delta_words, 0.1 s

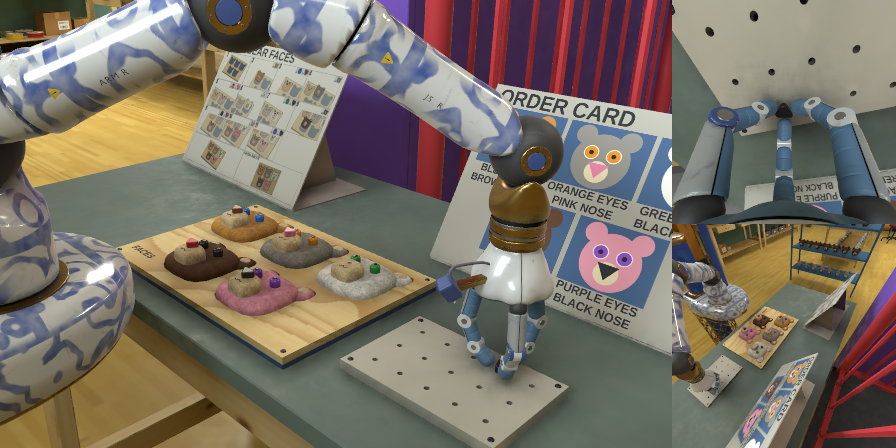R 197 457 692, 0 100 -1, 2 1 100, 19, tips 0 -17 147, 15 9 147, -15 9 147. Base. Camera 488, 0 38 92, 100 0 0

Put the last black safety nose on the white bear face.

R down 4 tipaway 0t500500500i500500500m500500500 B500500500
